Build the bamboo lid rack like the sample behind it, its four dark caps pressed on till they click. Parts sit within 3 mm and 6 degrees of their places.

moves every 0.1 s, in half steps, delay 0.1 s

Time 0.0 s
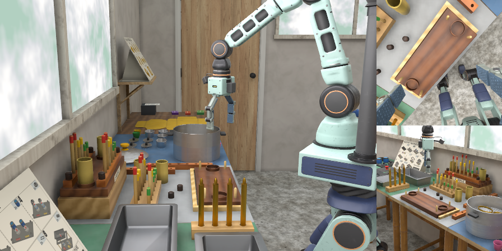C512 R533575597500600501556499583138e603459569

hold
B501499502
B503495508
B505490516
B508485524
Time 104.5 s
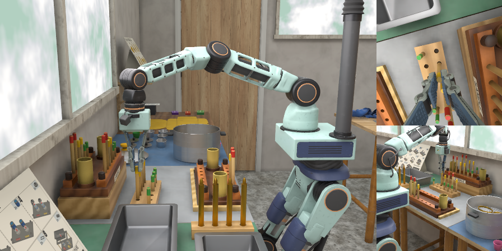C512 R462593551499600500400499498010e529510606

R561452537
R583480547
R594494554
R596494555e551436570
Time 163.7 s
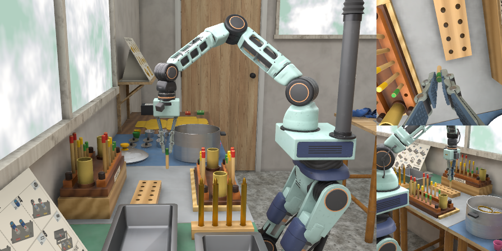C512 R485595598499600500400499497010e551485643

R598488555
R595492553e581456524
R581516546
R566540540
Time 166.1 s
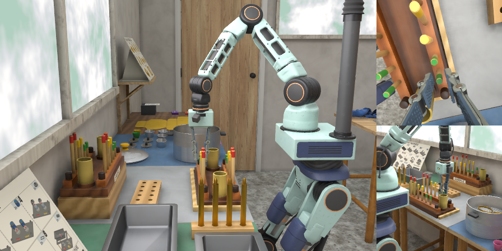C512 R515609615500600500400500497026e566476650

hold
hold
R500460502
R500420502
R500404500e560464496
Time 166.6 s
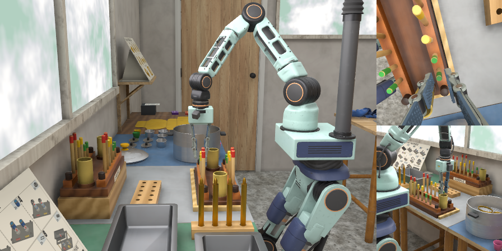C512 R515600615499600500400499497026e572472649

R500408500e556470495
R501408504498500498500e559468488
R509406508498498498529e562468480
R517408517e571468477
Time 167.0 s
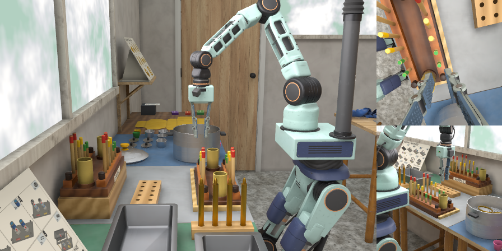C512 R515582615499600500400499497026e582467648

R526414527500500500540e575470474
R532422536500500500540
R536432539500500498539e569484489
R526458527
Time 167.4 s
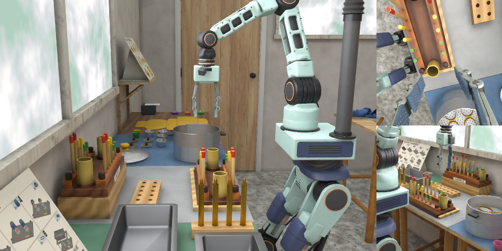C512 R521564622499600500400499497072e598460642

hold
hold
R500500500
hold
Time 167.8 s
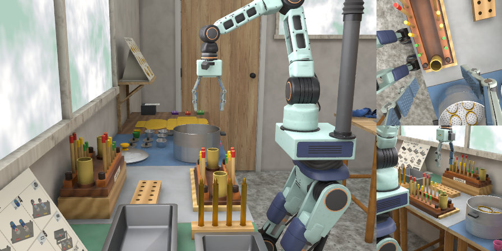C512 R523561624500600500400500497090e604459642

hold
hold
hold
hold
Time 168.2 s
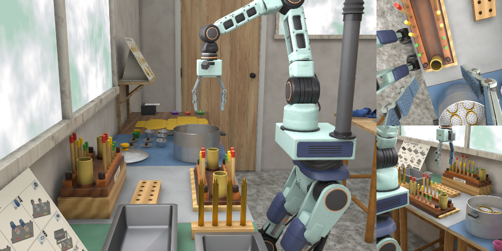C512 R523561624500600500400500497090e604459642

hold
hold
hold
hold
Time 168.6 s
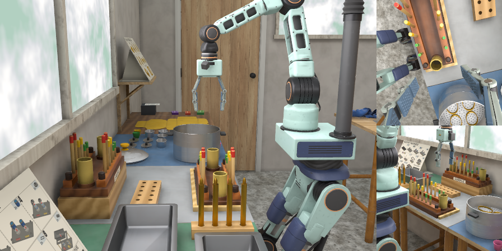C512 R523561624500600500400500497090e604459642

done
